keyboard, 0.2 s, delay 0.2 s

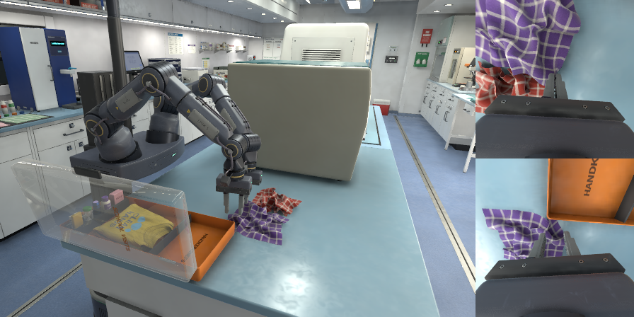R -5 507 882, 0 100 0, -98 0 22, 36. L 36 542 1020, -5 99 -12, -96 -2 27, 2. Base. Camera 579, 1 34 94, 100 -2 0

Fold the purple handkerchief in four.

R> a1 r3 w4 L> a6 w18 e4 l1 x2
